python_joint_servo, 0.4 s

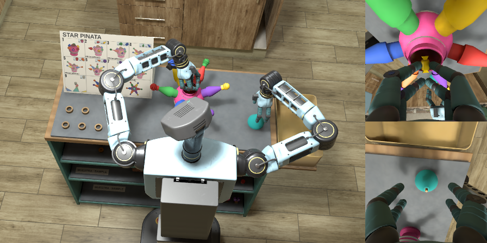R joints 127 70 -124 115 -79 86 36, 425 -307 984, 0 0 -100, -100 -8 0, 84, tips 19 -50 131, 19 50 131, -19 49 131, -19 -50 131. L joints 111 23 -104 80 -48 76 28, 483 -2 1052, -17 -39 -91, 92 -39 0, 12, tips 19 13 132, 19 -15 131, -19 -9 129, -19 6 129. Torso joints 675. Base. Camera -635 45 2566, 53 -1 -85, 5 -100 4
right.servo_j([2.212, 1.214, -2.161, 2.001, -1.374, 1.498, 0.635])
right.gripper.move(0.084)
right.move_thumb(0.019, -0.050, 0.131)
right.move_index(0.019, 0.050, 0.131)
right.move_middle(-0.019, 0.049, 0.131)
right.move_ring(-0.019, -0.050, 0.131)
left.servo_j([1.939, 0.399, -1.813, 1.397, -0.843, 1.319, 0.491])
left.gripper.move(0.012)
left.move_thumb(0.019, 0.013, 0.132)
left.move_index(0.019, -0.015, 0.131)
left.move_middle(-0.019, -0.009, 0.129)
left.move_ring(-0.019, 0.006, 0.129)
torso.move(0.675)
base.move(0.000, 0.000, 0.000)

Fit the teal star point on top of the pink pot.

right.move_index(0.019, 0.051, 0.131)
right.move_middle(-0.019, 0.050, 0.131)
left.servo_j([1.940, 0.405, -1.813, 1.403, -0.844, 1.319, 0.491])
left.gripper.move(0.000)
left.move_thumb(0.019, 0.010, 0.130)
left.move_index(0.019, -0.010, 0.130)
left.move_middle(-0.019, -0.011, 0.130)
left.move_ring(-0.019, 0.008, 0.130)
